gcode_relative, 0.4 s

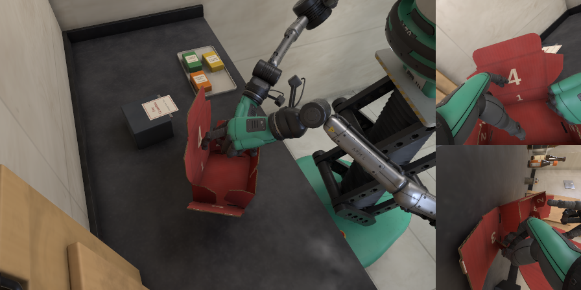R 536 13 31, 76 2 -65, -1 100 1, 0, tips 14 38 124, 22 52 124, 3 50 124, -10 43 56, -22 42 51. L 535 117 136, 29 -13 -95, -94 15 -31, 96, tips 15 12 123, 24 -107 124, 6 -106 125, -10 -40 66, -22 -39 60. Base. Camera 632 571 743, -9 -61 -79, -99 15 0

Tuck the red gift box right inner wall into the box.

T1 G91 G1 X0.2 Y0.3 Z4.7
T1 M100 (thumb) -1.2 0.5 -0.7
T2 G91 G1 X-9.4 Y19.0 Z1.2 A0.1 B0.7 C-3.0 S96.0
